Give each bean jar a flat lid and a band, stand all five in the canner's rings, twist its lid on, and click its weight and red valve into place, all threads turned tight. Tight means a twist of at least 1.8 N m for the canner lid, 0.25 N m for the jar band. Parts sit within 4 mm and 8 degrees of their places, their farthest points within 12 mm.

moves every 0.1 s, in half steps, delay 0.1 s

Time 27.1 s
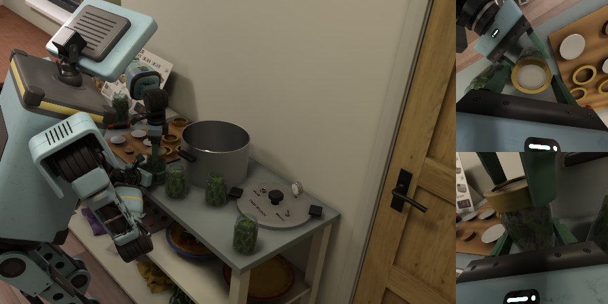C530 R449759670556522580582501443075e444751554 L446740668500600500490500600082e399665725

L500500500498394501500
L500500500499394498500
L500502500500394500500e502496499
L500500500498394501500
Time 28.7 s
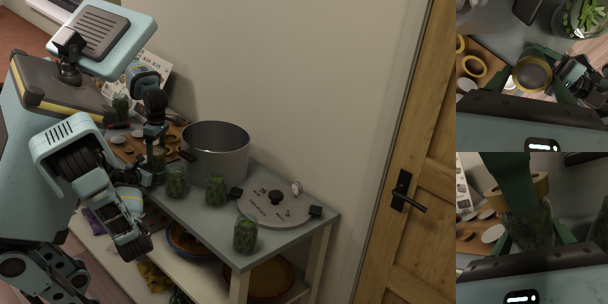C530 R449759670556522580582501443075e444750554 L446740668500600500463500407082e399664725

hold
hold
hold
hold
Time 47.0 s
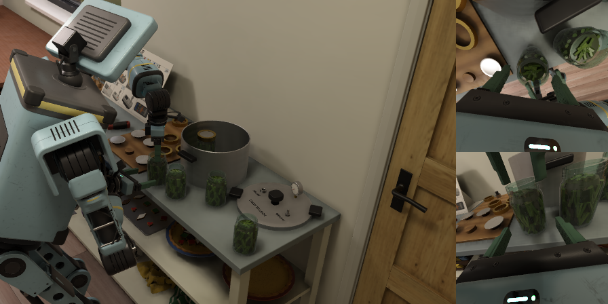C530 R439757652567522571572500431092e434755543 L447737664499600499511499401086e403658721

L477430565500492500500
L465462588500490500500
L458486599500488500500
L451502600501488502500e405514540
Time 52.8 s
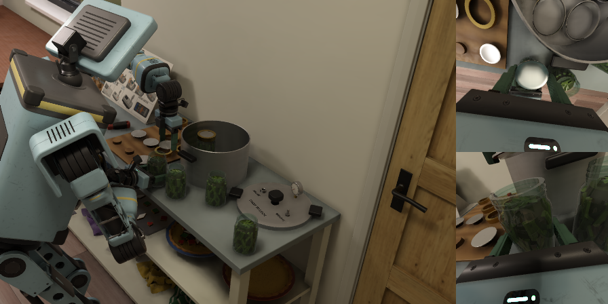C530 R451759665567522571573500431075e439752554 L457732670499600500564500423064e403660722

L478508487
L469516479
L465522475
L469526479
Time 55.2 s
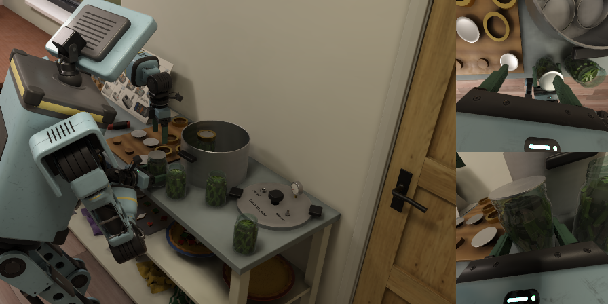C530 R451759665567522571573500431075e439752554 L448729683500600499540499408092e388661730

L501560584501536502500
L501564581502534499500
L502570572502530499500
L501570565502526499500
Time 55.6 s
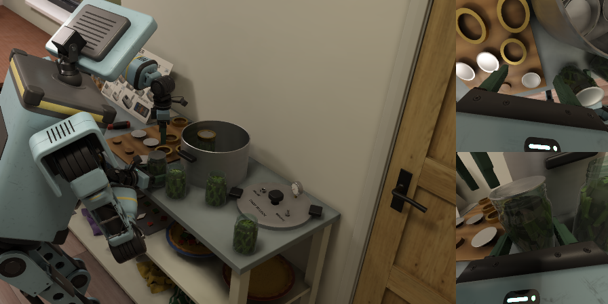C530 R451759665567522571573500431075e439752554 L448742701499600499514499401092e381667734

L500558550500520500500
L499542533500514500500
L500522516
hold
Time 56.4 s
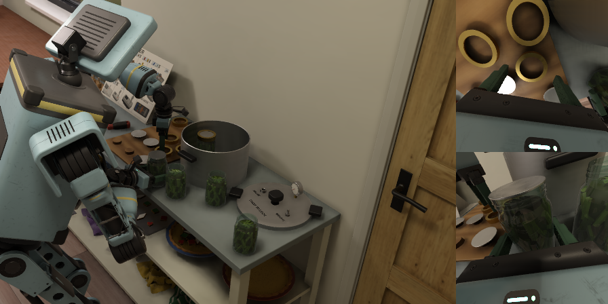C530 R451759665567522571573500431075e439752554 L448755713500600499498499400092e379674735

L501546502
L501540502
L500524500
L499508498
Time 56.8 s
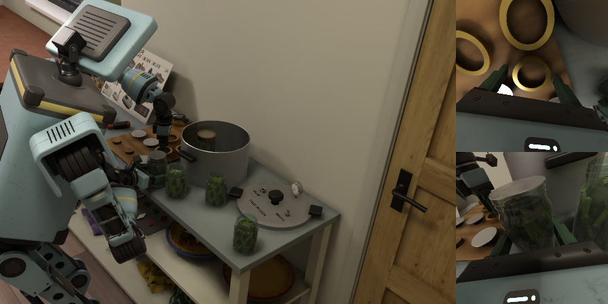C530 R451759665567522571573500431075e439752554 L448764713499600499498499400092e381677734

hold
L500500500500502500471
hold
hold
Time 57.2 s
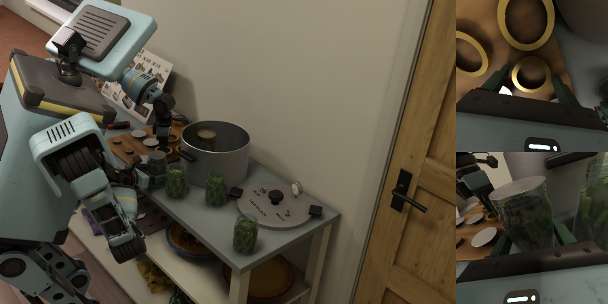C530 R451759665567522571573500431075e439752554 L448765713499600499498499400081e381678734

hold
hold
hold
L500482500500498500500
L500458497500496500500
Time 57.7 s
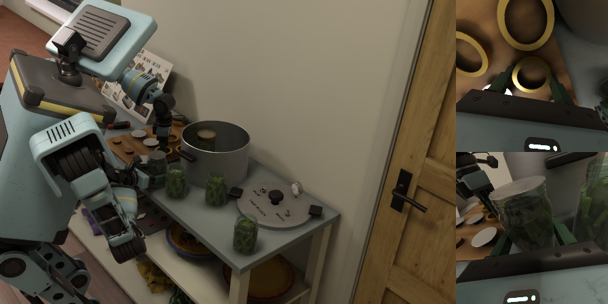C530 R451759665567522571573500431075e439752554 L448764713499600499498499400072e382678734

L501432492500492500500
L498416483500484500500e491458502
L501414470500474500500
L503422458500464500500
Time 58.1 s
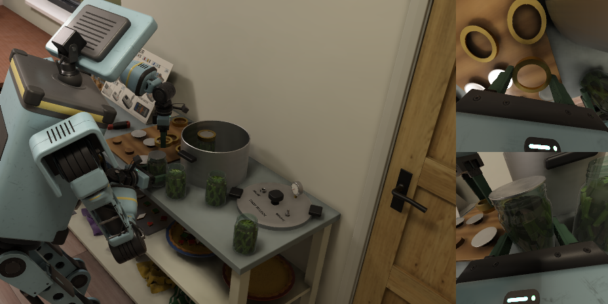C530 R451759665567522571573500431075e439752554 L448749710500600500507500400072e379672735

L504438446500454500500
L505452441500448500500
L505464435498444501500e528474487
L506470434498440501500
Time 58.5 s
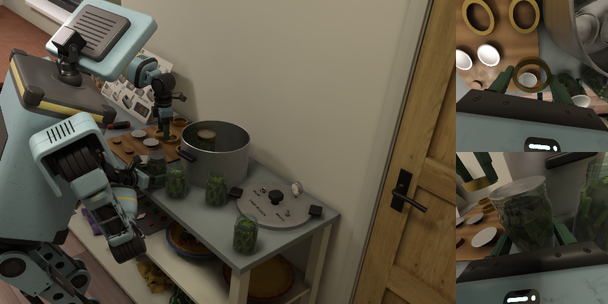C530 R451759665567522571573500431075e439752554 L449736698500600500541500409072e382666734

L508476433498438501500
L507484431499438498500
L505488432499440498500e536482480
L505494438499444498500
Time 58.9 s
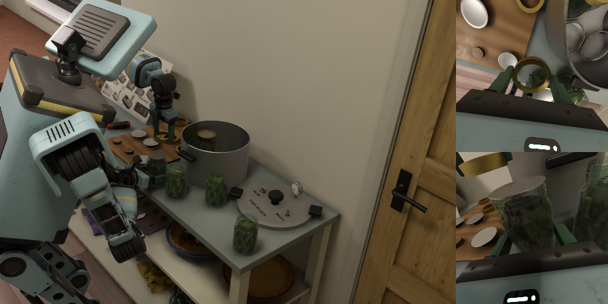C530 R451759665567522571573500431075e439752554 L451732684500600500577500436072e390662730

L504498449498454501500
L504500462498466501500
L502502480500482500500
hold
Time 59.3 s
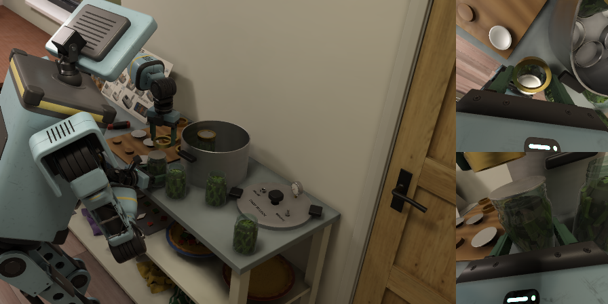C530 R451759665567522571573500431075e439752554 L452731674499600500593501462072e397660725

L500500500
hold
L499500498
L494500487
L489500472
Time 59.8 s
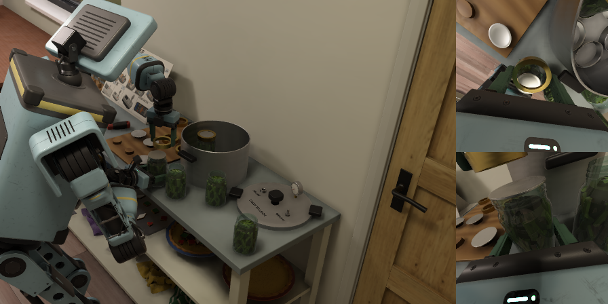C530 R451759665567522571573500431075e439752554 L451731673499600500593500463072e397660725

L486506459497500500500
L482514455
L484526466
L492536481
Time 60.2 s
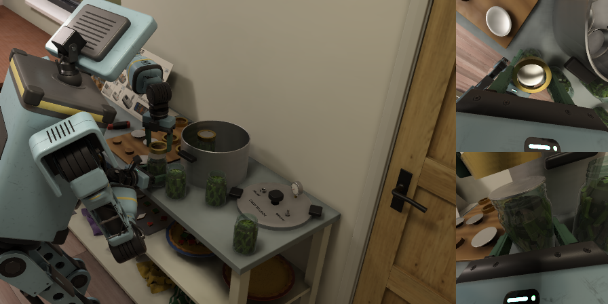C530 R451759665567522571573500431075e439752554 L448733665500600499593500463072e400660723

L498534494e512510492
L502526499500504500500
L500512500500522500500
L500510500500548500500
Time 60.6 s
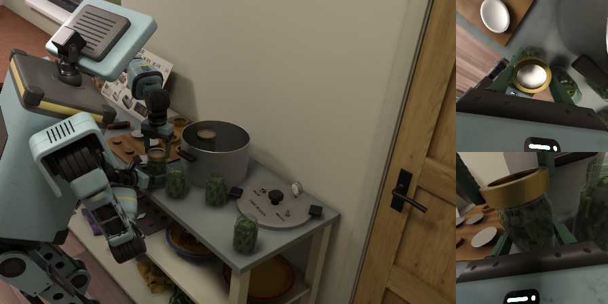C530 R451759665567522571573500431075e439752554 L447739663499600499592500460072e402662722

L500510500502578499500
L500510500500600497500e502506499
L500510500500610500500e502502499
L500510500500614500500e502504499
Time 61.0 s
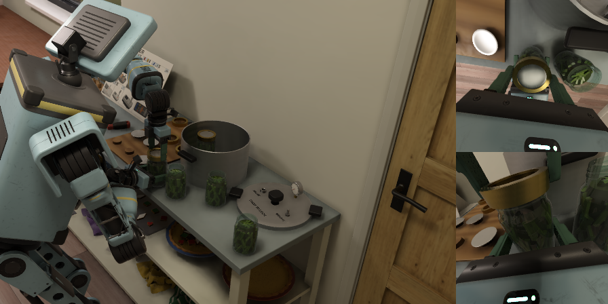C530 R451759665567522571573500431075e439752554 L448739663499600499553500415072e403663722

L498510501500614500500
L500510503502614499500
L500510503502614499500
L500510503502614499500e500506503
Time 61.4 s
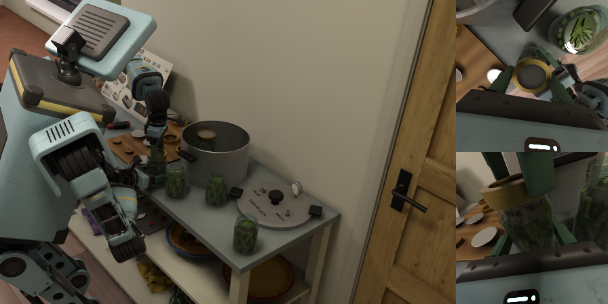C530 R451759665567522571573500431075e439752554 L448739663500600499472499404072e403664722

L498510504502612499500
L500508506502612499500e500502500
L500508506502614499500e502500496
L500508506503614497500e500504500
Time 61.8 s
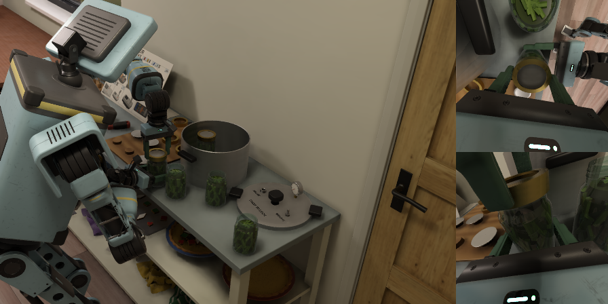C530 R451759665567522571573500431075e439753554 L447739663499600498410498456072e402664723

L502508506503614497500e503502497
L502508506503612497500
L502508506503612497500
L502508506502614496500
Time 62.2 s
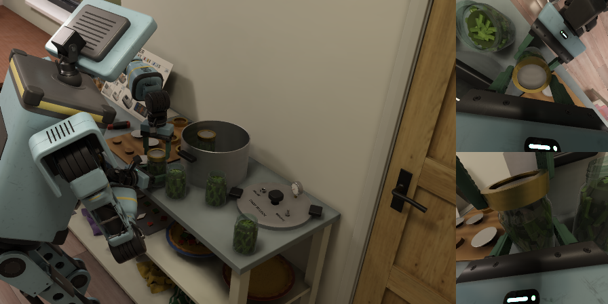C530 R451759665567522571573500431075e439752554 L447739663498600498407499537072e403664722

L505508506502614496500e498502501
L505506506500614497500e498498501
L504506505500614497500e498502501
L504506505500608497500
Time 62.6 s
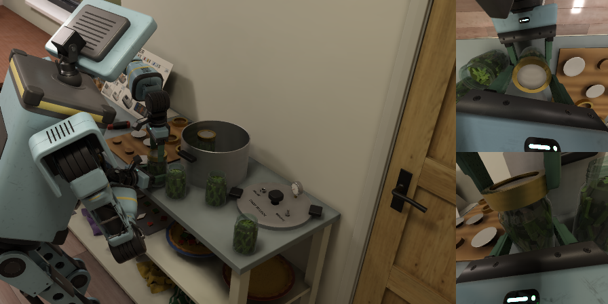C530 R451759665567522571573500431075e439752554 L447739663498600499465500594072e403664722

L505506503500590497500
L505506503500566497510
L504506502500536497500
hold
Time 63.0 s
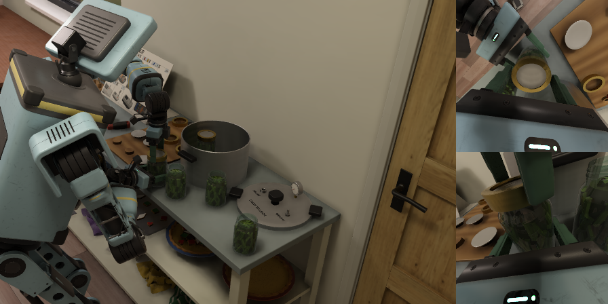C530 R451759665567522571573500431075e439752554 L447740663499600499523501597082e402666723

hold
L500500500500496500500
L500500500500468500500e500494500
L500500500500436500500
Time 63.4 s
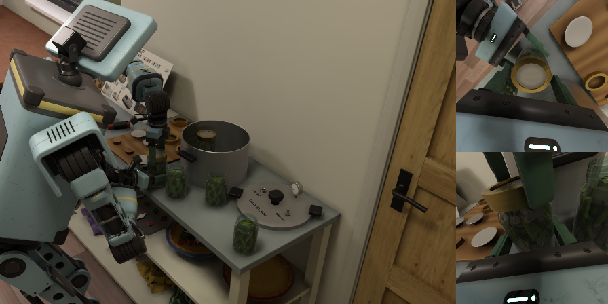C530 R451759665567522571573500431075e439752554 L447740663500600499522501598082e402666723

L500498500500412500500e500494500
L500500500498398501500
L500500500498392501500e498500501
L500500500500390500500
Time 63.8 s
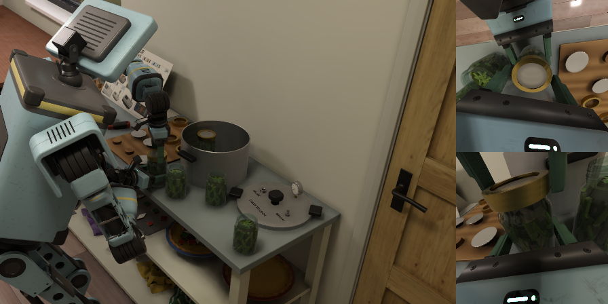C530 R451759665567522571573500431075e439753554 L447740663499600499456500590082e403665723

L500500500500390500500e500496500
L500502500498392501500
L500500500498392501500e498498501
L500500500500390500500
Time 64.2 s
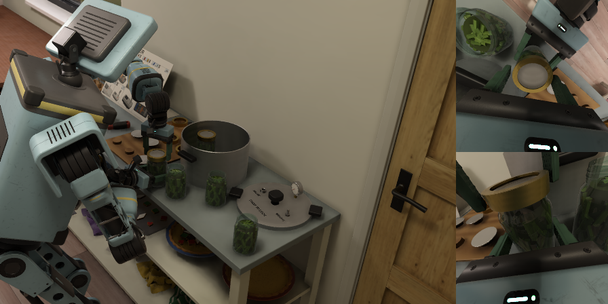C530 R451759665567522571573500431075e439753554 L448740663499600499404500529082e403665723

L500500500500390500500e500496500
L500502500498390501500
L500500500498390501500e498498501
L500500500500390500500
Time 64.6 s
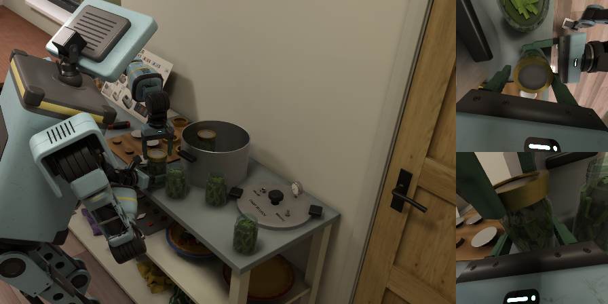C530 R451759665567522571573500431075e439753554 L448740663500600499413499450082e403665723

L500500500500390500500e500496500
L500502500498394501500
L500500500498408501500e498496501
L500500500500428500500
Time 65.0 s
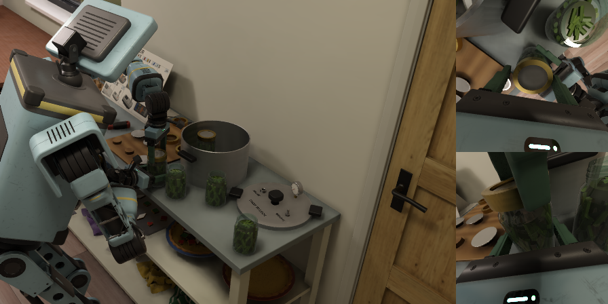C530 R451759665567522571573500431075e439752554 L448740663499600499475499403082e403665722

L500500500500460500500
hold
hold
L500500500500500500481
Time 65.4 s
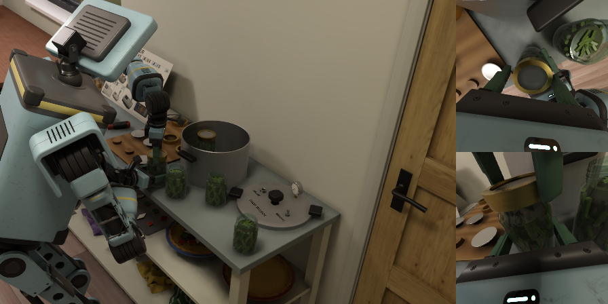C530 R451759665567522571573500431075e439752554 L448740663499600499500499400082e403664722

hold
hold
hold
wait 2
L498500501500530500500
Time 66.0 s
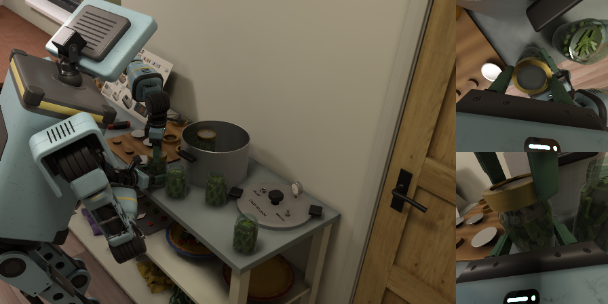C530 R451759665567522571573500431075e439752554 L448740663500600499500499400072e403664722

L498500501500562500500e498500501
L500500503502584499500
L500500503502594499500e498500501
L500500503502600499500
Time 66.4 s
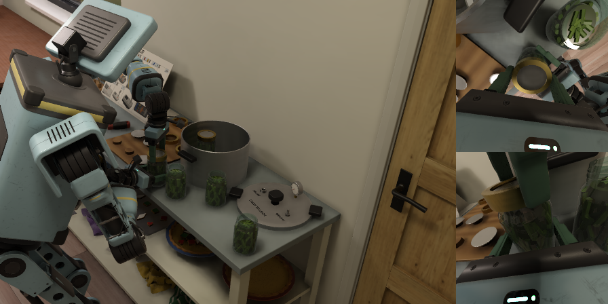C530 R451759665567522571573500431075e439752554 L447740663500600499463499407072e403665723

L500500503503602500500e502496499
L500500503503602497500
L501500504503602497500
L501500504503602497500e498500501
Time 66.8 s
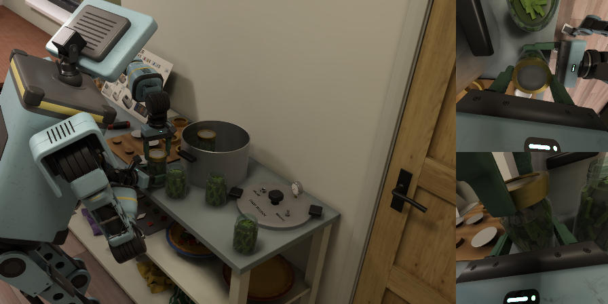C530 R451759665567522571573500431075e439752554 L447741663499600498410499457072e403665723

L503500503503602497500
L503500503503602497500e502496499
L503500503503602497500
L504500505502602496500
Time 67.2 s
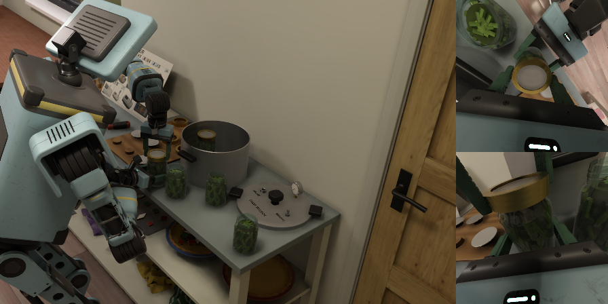C530 R451759665567522571573500431075e439752554 L447741663498600499405499530072e403665722

L504500505500602497500e495500504
L504500505500602497500
L504500502502602496500e498498501
L504500502502602496500
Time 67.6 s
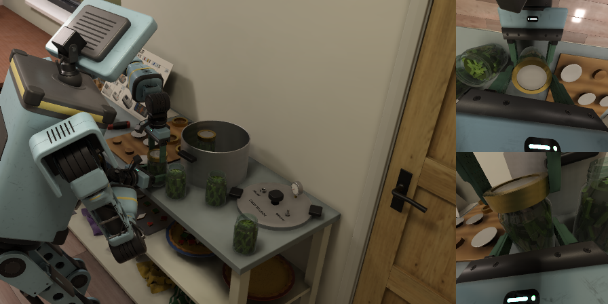C530 R451759665567522571573500431075e439752554 L447741663498600499450500587072e403666723

L504500502500602497500e498498501
R499500498 L504500502500590497500
L504500502500576497500
L503500500500558497500
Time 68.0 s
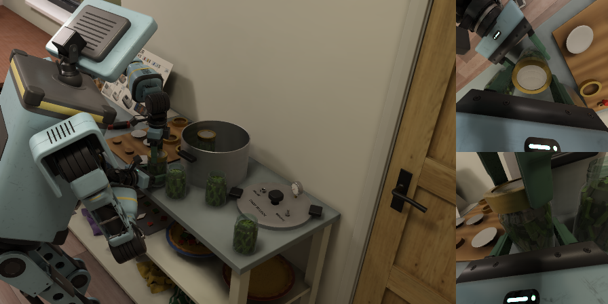C530 R451759665567522571573500431075e439752554 L447741663499600499519501598072e403666723

L503500500502546499500e500496500
L501500502502530499500
hold
hold
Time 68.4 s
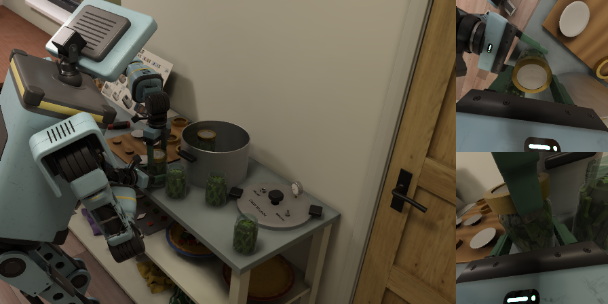C530 R451759665569523569571500430075e438752555 L447741663500600499547501588073e403666723

R497500500502496499511 L500500503500506500500
hold
hold
hold
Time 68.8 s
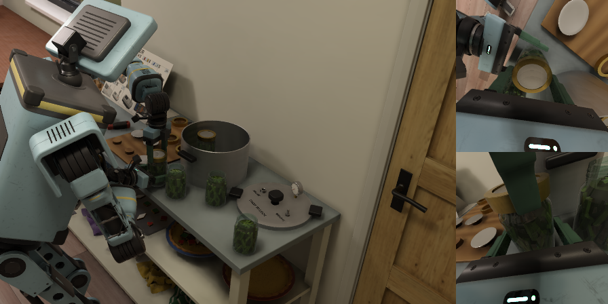C530 R451759665568522570572500430086e438752554 L447741663500600499550501587072e402666723

L501496502
L501480502500496500500
L500454500500488500500
R500498500 L500422497502480499500
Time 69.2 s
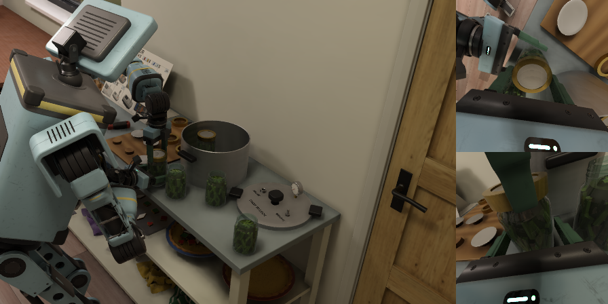C530 R451759665567522571573500431086e439752554 L447740664499600499549501587072e402665723

L499398498500474500500e486442496
L501388502500472500500e483438496
Re500502500 L505388503499470498500e484442493
L512396508500470500500e488448489
